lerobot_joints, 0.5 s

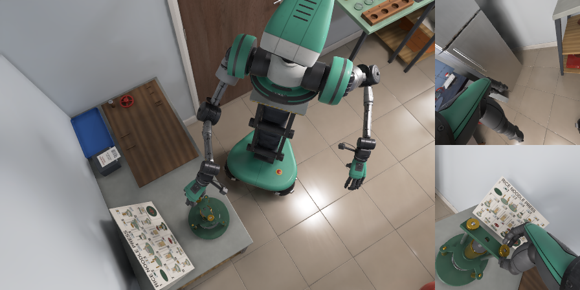R joints 46 16 -29 80 6 -90 47, 616 -204 282, -1 -1 -100, 89 -46 0, 29, tips 15 24 125, 24 68 125, 6 70 126, -10 42 57, -22 41 51. L joints -57 26 36 126 44 -46 0, 225 441 121, -1 -1 -100, -98 -18 1, 96, tips 15 12 123, 21 -101 126, 4 -106 126, -13 -107 122, -28 -104 102. Torso joints 439. Base. Camera 837 48 1609, -35 -18 -92, -35 94 -5
{"right_j1.pos": 46.4, "right_j2.pos": 16.5, "right_j3.pos": -29.2, "right_j4.pos": 79.5, "right_j5.pos": 5.6, "right_j6.pos": -90.5, "right_j7.pos": 47.0, "right_grip.pos": 31, "right_thumb_x.pos": 15.3, "right_thumb_y.pos": 24.5, "right_thumb_z.pos": 124.5, "right_index_x.pos": 24.1, "right_index_y.pos": 68.1, "right_index_z.pos": 125.2, "right_middle_x.pos": 6.0, "right_middle_y.pos": 69.7, "right_middle_z.pos": 125.8, "right_ring_x.pos": -9.9, "right_ring_y.pos": 42.2, "right_ring_z.pos": 56.6, "right_little_x.pos": -22.1, "right_little_y.pos": 41.2, "right_little_z.pos": 51.2, "left_j1.pos": -56.6, "left_j2.pos": 25.5, "left_j3.pos": 36.0, "left_j4.pos": 126.4, "left_j5.pos": 43.6, "left_j6.pos": -45.9, "left_j7.pos": 0.4, "left_grip.pos": 100, "left_thumb_x.pos": 15.0, "left_thumb_y.pos": 11.9, "left_thumb_z.pos": 123.1, "left_index_x.pos": 21.2, "left_index_y.pos": -101.1, "left_index_z.pos": 125.7, "left_middle_x.pos": 3.6, "left_middle_y.pos": -106.0, "left_middle_z.pos": 125.7, "left_ring_x.pos": -12.6, "left_ring_y.pos": -107.2, "left_ring_z.pos": 121.9, "left_little_x.pos": -27.9, "left_little_y.pos": -104.1, "left_little_z.pos": 102.4, "t1.pos": 438.8, "forward.pos": 0.0, "left.pos": 0.0, "turn_left.pos": 0.0}

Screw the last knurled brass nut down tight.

{"right_j1.pos": 47.7, "right_j2.pos": 25.9, "right_j3.pos": -25.8, "right_j4.pos": 74.9, "right_j5.pos": 46.1, "right_j6.pos": -75.2, "right_j7.pos": -11.8, "right_grip.pos": 35, "right_thumb_x.pos": 15.3, "right_thumb_y.pos": 22.0, "right_thumb_z.pos": 124.6, "right_index_x.pos": 24.1, "right_index_y.pos": 70.2, "right_index_z.pos": 125.3, "right_middle_x.pos": 6.0, "right_middle_y.pos": 71.5, "right_middle_z.pos": 125.7, "right_ring_x.pos": -9.8, "right_ring_y.pos": 40.4, "right_ring_z.pos": 65.4, "right_little_x.pos": -20.4, "right_little_y.pos": 38.1, "right_little_z.pos": 58.1, "left_j1.pos": -56.6, "left_j2.pos": 25.6, "left_j3.pos": 36.1, "left_j4.pos": 126.4, "left_j5.pos": 43.7, "left_j6.pos": -46.0, "left_j7.pos": 0.5, "left_grip.pos": 100, "left_thumb_x.pos": 15.0, "left_thumb_y.pos": 12.0, "left_thumb_z.pos": 123.5, "left_index_x.pos": 21.3, "left_index_y.pos": -104.9, "left_index_z.pos": 124.7, "left_middle_x.pos": 3.7, "left_middle_y.pos": -106.2, "left_middle_z.pos": 125.7, "left_ring_x.pos": -12.6, "left_ring_y.pos": -107.2, "left_ring_z.pos": 121.9, "left_little_x.pos": -27.8, "left_little_y.pos": -104.4, "left_little_z.pos": 102.5, "t1.pos": 438.1, "forward.pos": 0.0, "left.pos": 0.1, "turn_left.pos": 0.0}
